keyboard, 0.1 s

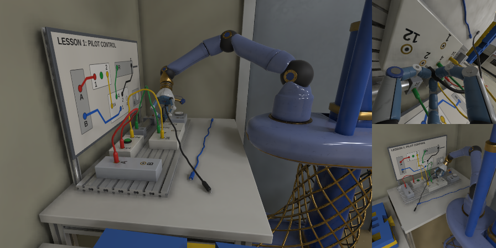R -104 277 889, -5 73 -68, -8 -68 -73, 11, tips 0 -15 130, 12 5 132, -13 5 132. Base. Camera 378, 0 32 95, 100 1 0

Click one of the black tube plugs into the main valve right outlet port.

> f3 w1 x11
